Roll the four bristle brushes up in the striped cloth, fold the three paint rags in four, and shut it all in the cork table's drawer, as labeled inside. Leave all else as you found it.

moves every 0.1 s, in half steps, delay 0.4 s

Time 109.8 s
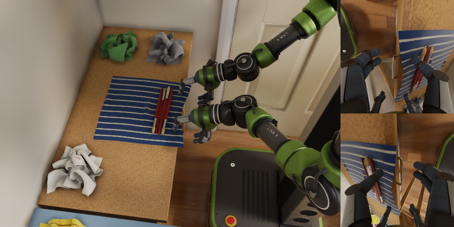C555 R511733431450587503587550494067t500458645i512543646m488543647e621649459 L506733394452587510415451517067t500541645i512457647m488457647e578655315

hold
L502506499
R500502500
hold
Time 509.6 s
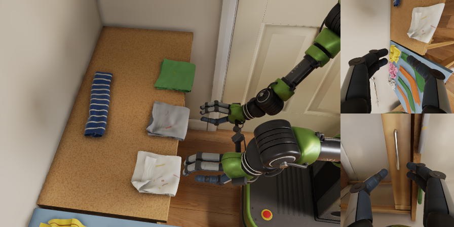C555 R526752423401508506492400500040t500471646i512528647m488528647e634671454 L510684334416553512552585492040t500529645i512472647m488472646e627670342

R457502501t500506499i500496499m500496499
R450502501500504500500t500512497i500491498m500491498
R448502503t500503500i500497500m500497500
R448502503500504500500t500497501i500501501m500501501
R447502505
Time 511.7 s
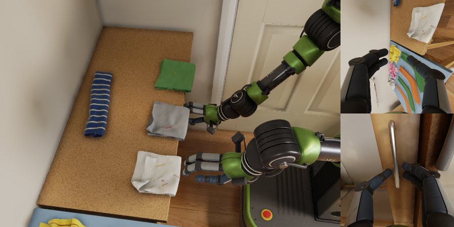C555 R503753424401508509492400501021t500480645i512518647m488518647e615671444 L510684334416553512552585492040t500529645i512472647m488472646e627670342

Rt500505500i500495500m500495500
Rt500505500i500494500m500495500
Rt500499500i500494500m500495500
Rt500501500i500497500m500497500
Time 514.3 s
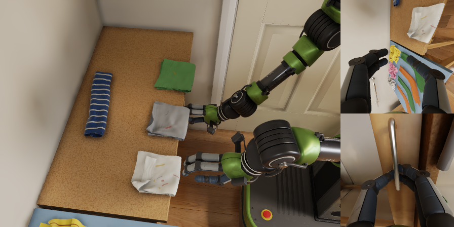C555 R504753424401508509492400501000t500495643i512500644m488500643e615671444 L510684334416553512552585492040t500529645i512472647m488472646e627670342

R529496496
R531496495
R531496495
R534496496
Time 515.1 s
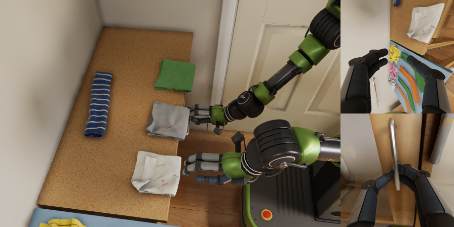C555 R510753423401508509492400501000t500495643i512500644m488500643e620672446 L510684334416553512552585492040t500529645i512472647m488472646e627670342

hold
hold
hold
hold
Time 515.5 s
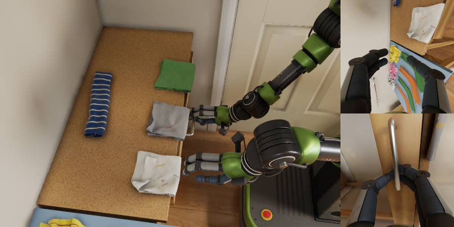C555 R514753422401508509492400501000t500495643i512500644m488500643e623672448 L510684334416553512552585492040t500529645i512472647m488472646e627670342

R509496499
R513496498
R518496497
R522498497
R522498497
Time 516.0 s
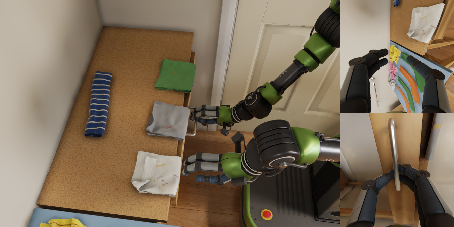C555 R515753422401508509492400501000t500495643i512500644m488500643e625672448 L510684334416553512552585492040t500529645i512472647m488472646e627670342

R522498497
R522496497
R522496497
R524496495
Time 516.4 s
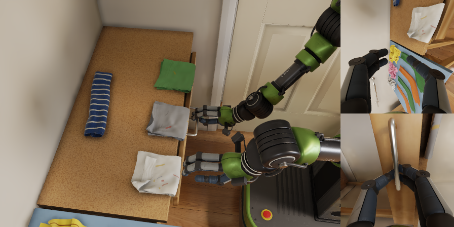C555 R517753422401508509492400501000t500495643i512500644m488500643e625672449 L510684334416553512552585492040t500529645i512472647m488472646e627670342

R524496495
R524498495
R522496497
R522496497
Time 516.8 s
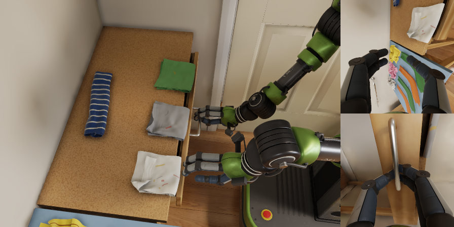C555 R520753422401508509492400501000t500495643i512500644m488500643e627672450 L510684334416553512552585492040t500529645i512472647m488472646e627670342

R522496497
R522496497
R524496495
R524496495
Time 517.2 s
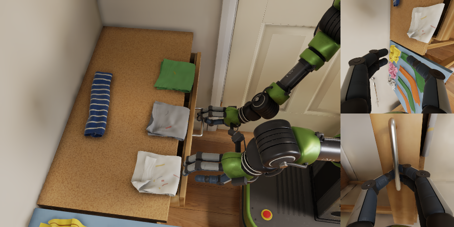C555 R522753421401508509492400501000t500495643i512500644m488500643e629672451 L510684334416553512552585492040t500529645i512472647m488472646e627670342

R524496495
R522496497
R521496495
R521496495
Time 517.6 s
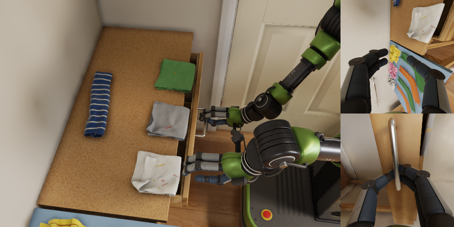C555 R524753421401508509492400501000t500495643i512500644m488500643e630672452 L510684334416553512552585492040t500529645i512472647m488472646e627670342

R522496497
R524496495
R524496495
R524496495
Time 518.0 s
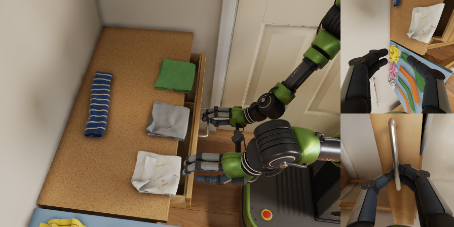C555 R527753421401508509492400501000t500495643i512500644m488500643e631672453 L510684334416553512552585492040t500529645i512472647m488472646e627670342

R521496495
R521496495
R521496495
R521496495
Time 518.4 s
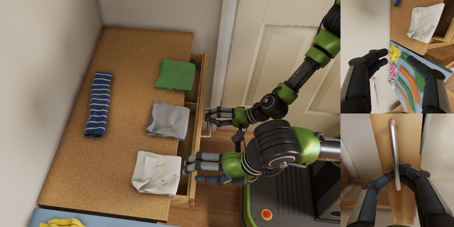C555 R529753420401508509492400501000t500495643i512500644m488500643e632672454 L510684334416553512552585492040t500529645i512472647m488472646e627670342

R523496494
R524496495
R524496495
R521496495
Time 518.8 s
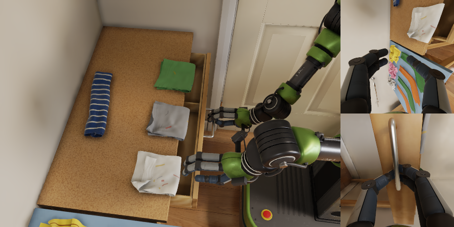C555 R532753420401508509492400501000t500495643i512500644m488500643e633671455 L510684334416553512552585492040t500529645i512472647m488472646e627670342

R521496495
R521496495
R521496495
R523496494
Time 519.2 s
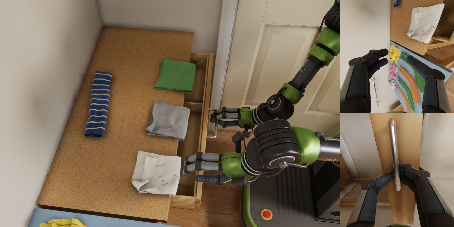C555 R534753420401508509492400501000t500495643i512500644m488500643e634671457 L510684334416553512552585492040t500529645i512472647m488472646e627670342

R523496494
R523496494
R521496495
R521496495
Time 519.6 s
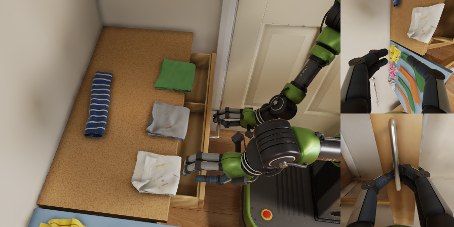C555 R537753419401508509492400501000t500495643i512500644m488500643e635671458 L510684334416553512552585492040t500529645i512472647m488472646e627670342

R521496495
R523496494
R523496494
R521496495
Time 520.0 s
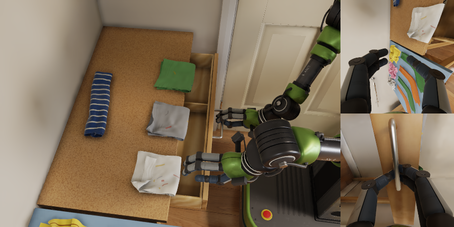C555 R539753419401508509492400501000t500496643i512500644m488500643e635671459 L510684334416553512552585492040t500529645i512472647m488472646e627670342

R521496495
R521496495
R523496494
R523496494
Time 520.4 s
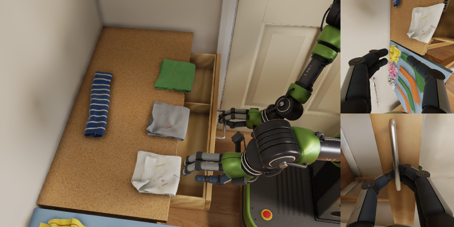C555 R542753419401508509492400501000t500496643i512500644m488500643e635671461 L510684334416553512552585492040t500529645i512472647m488472646e627670342

R521496495
R521496495
R521496495
R523496494
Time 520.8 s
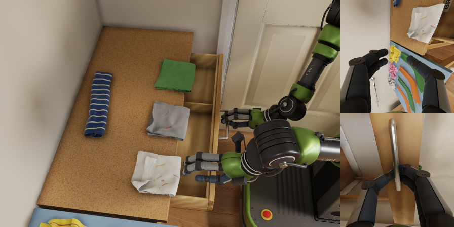C555 R544753418401508509492400501000t500496643i512500644m488500643e635670462 L510684334416553512552585492040t500529645i512472647m488472646e627670342

R523496494
R521496495
R521496495
R521496495
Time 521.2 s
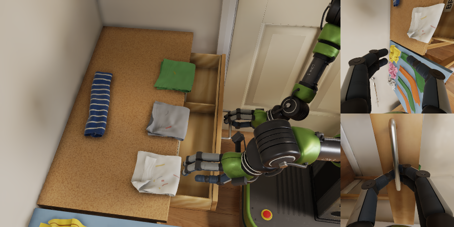C555 R547753418401508509492400501000t500496643i512500644m488500643e635670463 L510684334416553512552585492040t500529645i512472647m488472646e627670342

R523496494
R521496492
R520496493
R520496493
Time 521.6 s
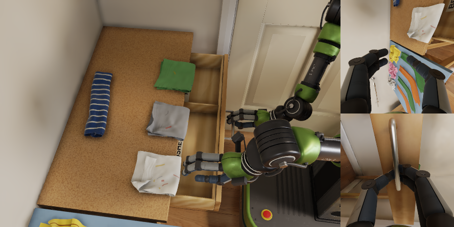C555 R549753418401508509492400501000t500496643i512500644m488500643e635670465 L510684334416553512552585492040t500529645i512472647m488472646e627670342

R520496493
R523496494
R523496494
R523496494
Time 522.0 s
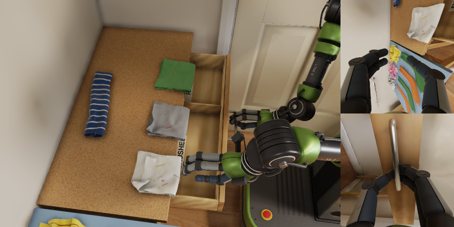C555 R552753417401508509492400501000t500496643i512500644m488500643e634670466 L510684334416553512552585492040t500529645i512472647m488472646e627670342

R520496493
R520496493
R520496493
R521496492
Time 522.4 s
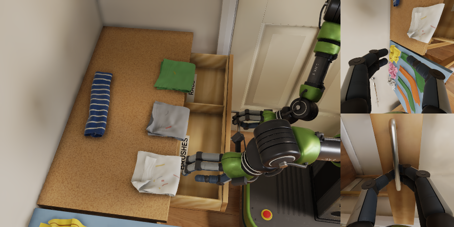C555 R554753417401508509492400501000t500496643i512500644m488500643e634670467 L510684334416553512552585492040t500529645i512472647m488472646e627670342

R521496492
R521496492
R520496493
R520496493
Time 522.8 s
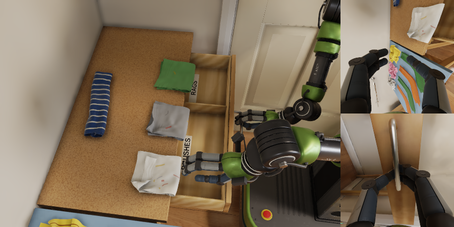C555 R557753416401508509492400501000t500496643i512500644m488500643e633670468 L510684334416553512552585492040t500529645i512472647m488472646e627670342

R520496493
R521496492
R521496492
R521496492
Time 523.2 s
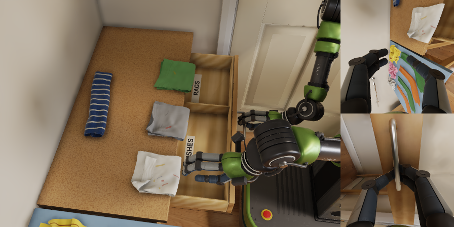C555 R559753416401508509492400501000t500496643i512500644m488500643e632670469 L510684334416553512552585492040t500529645i512472647m488472646e627670342

R521496492
R521496492
R521496492
R521496492
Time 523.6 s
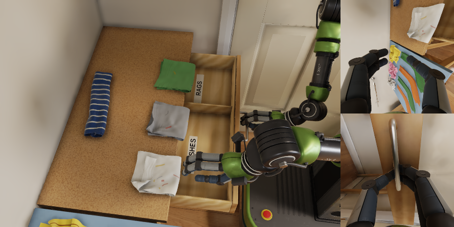C555 R562753416401508509492400501000t500496642i512500644m488500643e630670469 L510684334416553512552585492040t500529645i512472647m488472646e627670342

R520496493
R521496492
R521496492
R521496492
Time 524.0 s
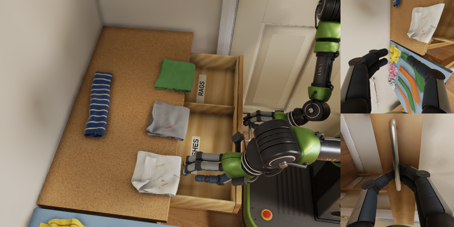C555 R564753415401508509492400501000t500496642i512500644m488500643e629670470 L510684334416553512552585492040t500529645i512472647m488472646e627670342

hold
hold
hold
hold
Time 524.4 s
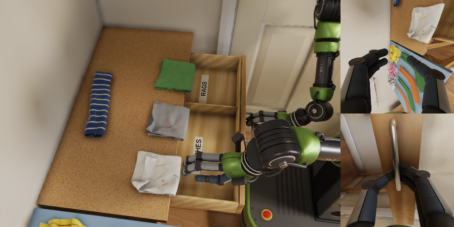C555 R567753415401508509492400501000t500496642i512500644m488500643e628669470 L510684334416553512552585492040t500529645i512472647m488472646e627670342

R502498499
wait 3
R502498499t500522486
hold
hold
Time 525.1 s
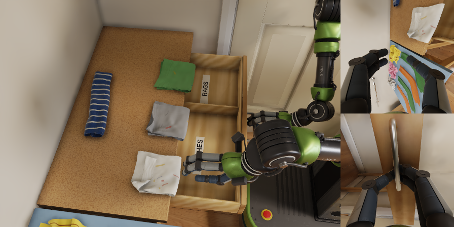C555 R567753415401508509492400501000t500496642i512500644m488500643e627669470 L510684334416553512552585492040t500529645i512472647m488472646e627670342

Rt500521486
Rm500486492
R502500499t500520486i500486491m500487492
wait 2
R503498500t500518487i500487492m500488492
Rt500515489i500491494m500492494
Rt500502498i500501500m500502500
Rt500489503i500511503m500511504
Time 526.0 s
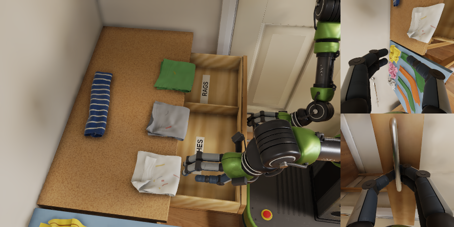C555 R567754415401508509492400501000t500498641i512500643m488500643e627670470 L510684334416553512552585492040t500529645i512472647m488472646e627670342

Rt500480503i500520503m500520504
Rt500475503i500523503m500524503
Rt500482502i500518502
Rt500491501
Rt500498500i500504500
Rm500501500
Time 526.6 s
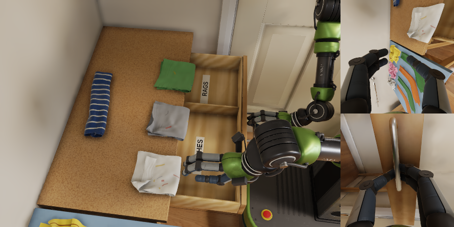C555 R567754415401508509492400501004t500489643i512509645m488509646e627669470 L510684334416553512552585492040t500529645i512472647m488472646e627670342

Rt500501500
Ri500499500m500499500
R503498498
R508496494t500501501
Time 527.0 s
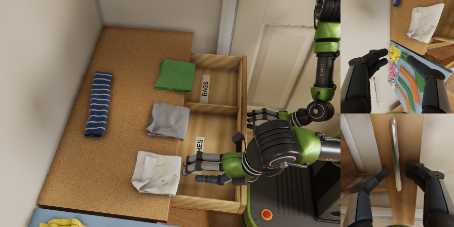C555 R567754415401508509492400501038t500472645i512527647m488527647e627669470 L510684334416553512552585492040t500529645i512472647m488472646e627670342

R510494493m500499500
R511496495i500499500m500499500
R510498497t500501500
R513498498
R517498496
R521500495
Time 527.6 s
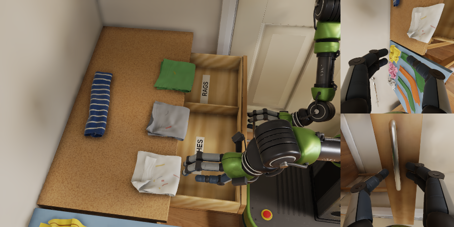C555 R568753415401508508492400501036t500473645i512526647m488526647e627670470 L510684334416553512552585492040t500529645i512472647m488472646e627670342

R525500497
R529500496
R531500495
R529498496
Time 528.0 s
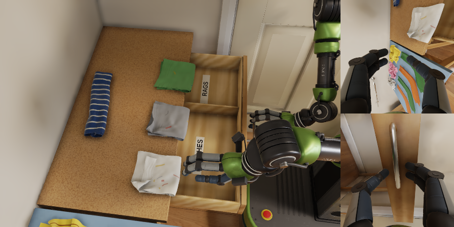C555 R570753414401508508492400501035t500474646i512525647m488525647e626670470 L510684334416553512552585492040t500529645i512472647m488472646e627670342

R523500498
hold
hold
hold
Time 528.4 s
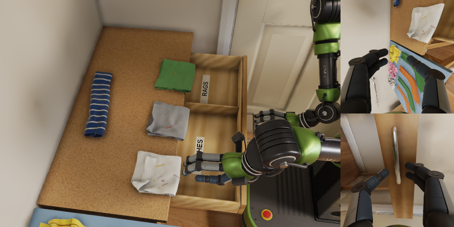C555 R574753413401508508492400501035t500474646i512525647m488525646e624670469 L510684334416553512552585492040t500529645i512472647m488472646e627670342

hold
R498490494499502491500t500494500i500506500m500506500
R496480488498502484500
R493466480498504472500m500505500
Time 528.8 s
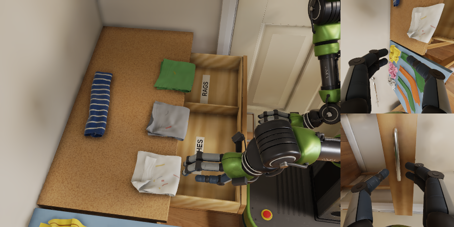C555 R577753413401508508492400501035t500474646i512525647m488525646e622670469 L510684334416553512552585492040t500529645i512472647m488472646e627670342

R490456473496504463500
R490448468495506459500
R486444466494506457500
R478438469493504456500
R464430474493504456500
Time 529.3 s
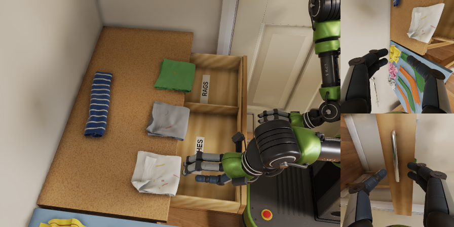C555 R577751412402516510484401501045t500468646i512530647m488530647e623669472 L510684334416553512552585492040t500529645i512472647m488472646e627670342

R448420485493502456500
R433414496493500459500
R422416514495500465500
R416428530495498472500
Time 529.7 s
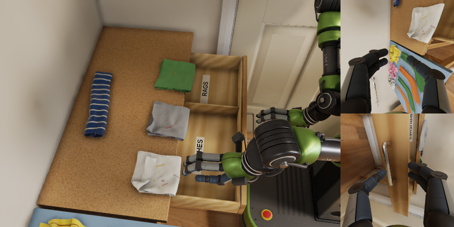C555 R574743407409539512461408505046t500468646i512531647m488531647e629667477 L510684334416553512552585492040t500529645i512472647m488472646e627670342

R415450553497500482500
R418472575499500491500
R420488588
R422494594
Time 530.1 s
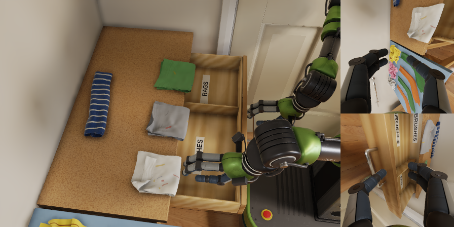C555 R563729406423562511438422509046t500468646i512531647m488531647e642667473 L510684334416553512552585492040t500529645i512472647m488472646e627670342

R422498594
R423502596
R425512595502500506500
R427524594503500508500
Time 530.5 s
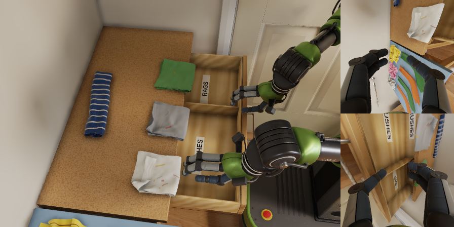C555 R552725415427567510433426510046t500468646i512531647m488531647e647668467 L510684334416553512552585492040t500529645i512472647m488472646e627670342

R429532594504500509500
R433534592504500509500
R443532579503502508500
R454526562502502506500
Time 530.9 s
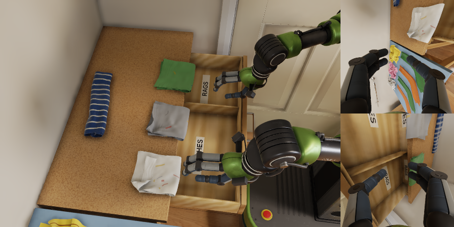C555 R537725433426566510434425510046t500468646i512531647m488531647e648669456 L510684334416553512552585492040t500529645i512472647m488472646e627670342

R472516540
hold
R497502507501500502500
hold
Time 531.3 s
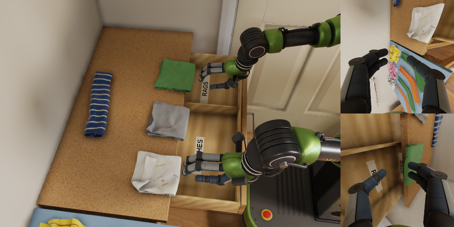C555 R527730445423563510437422509046t500468646i512531647m488531647e644670451 L510684334416553512552585492040t500529645i512472647m488472646e627670342

hold
hold
R488498504501500504500
R475498506501500509500
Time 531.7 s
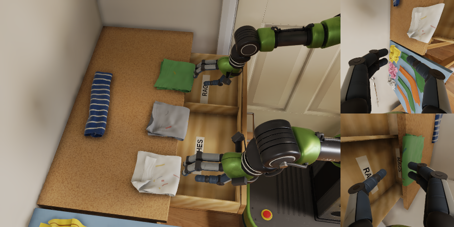C555 R524732450422562511439421509046t500468646i512531647m488531647e642671449 L510684334416553512552585492040t500529645i512472647m488472646e627670342

R460498509502500513500
R453498509502500516500
R453498509502500513500
R454498508500500510500
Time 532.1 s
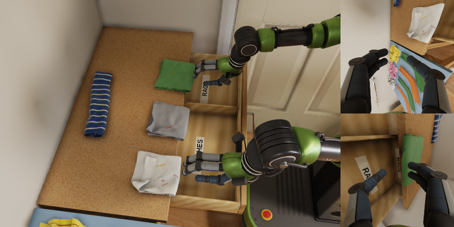C555 R522732451421560511440420508046t500468646i512531647m488531647e641671449 L510684334416553512552585492040t500529645i512472647m488472646e627670342

R459498507
R466498504500500503500
R477498502501500502500
hold
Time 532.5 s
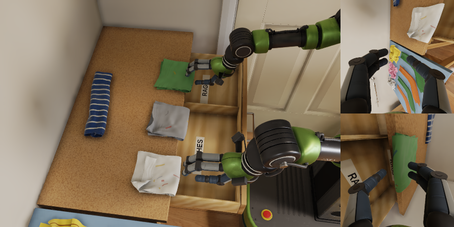C555 R514732452417554511446416507046t500468646i512531647m488531647e636671449 L510684334416553512552585492040t500529645i512472647m488472646e627670342

hold
hold
hold
R504494499t500505500i500495500m500495500
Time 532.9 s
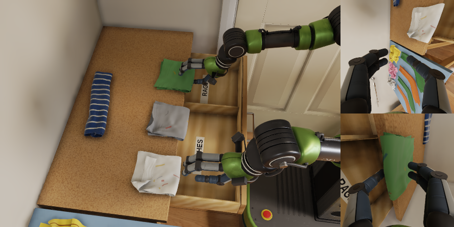C555 R510732453416553512447415508046t500468646i512531647m488531647e632672449 L510684334416553512552585492040t500529645i512472647m488472646e627670342

R507488500
R510484500t500505500i500494500m500495500
R509484499t500505500i500494500m500495500
R507484500t500505500i500494500m500495500
R504486499t500505500i500494500m500495500
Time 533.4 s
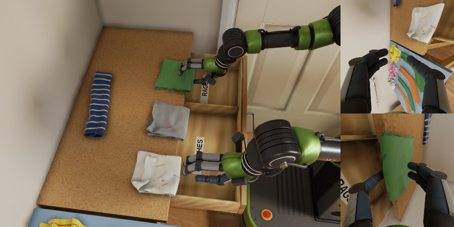C555 R509731453416553512447415507042t500470646i512529647m488529647e632672449 L510684334416553512552585492040t500529645i512472647m488472646e627670342

R503488500t500505500i500494500m500495500
R500490500t500505500i500494500m500495500
R496492501t500505500i500494500m500495500
R494494502t500505500i500494500m500495500
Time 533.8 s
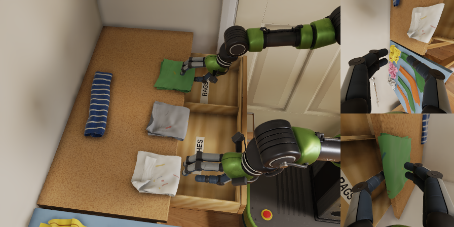C555 R511729453416553512447415507030t500476646i512522647m488523647e633672449 L510684334416553512552585492040t500529645i512472647m488472646e627670342

R494496502t500505500i500494500m500495500
R494500502t500505500i500494500m500495500
R497502500t500505500i500494500m500495500
R500504500t500505500i500494500m500495500
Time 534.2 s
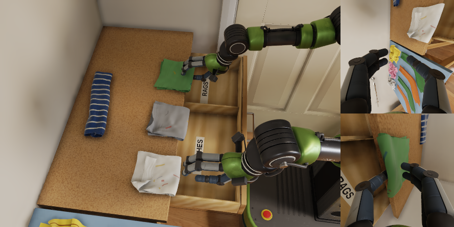C555 R510727453416553512447415507018t500482646i512515647m488518647e633672449 L510684334416553512552585492040t500529645i512472647m488472646e627670342

R504504499t500505500i500494500m500495500
R504506499t500505500i500494500m500495500
R504504499t500506500i500493499m500495500
R504502499t500507500i500494499m500494500
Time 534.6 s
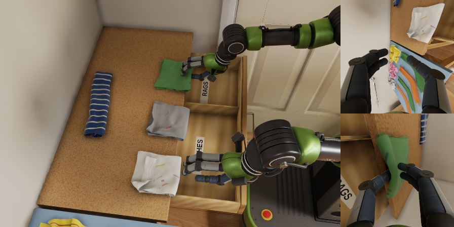C555 R509728453416553512447415507006t500487646i512509647m488512647e632672449 L510684334416553512552585492040t500529645i512472647m488472646e627670342

Rt500502499m500493499
Ri500495498m500492499
Rt500510496i500491496m500493497
Rt500519492i500485493m500489494
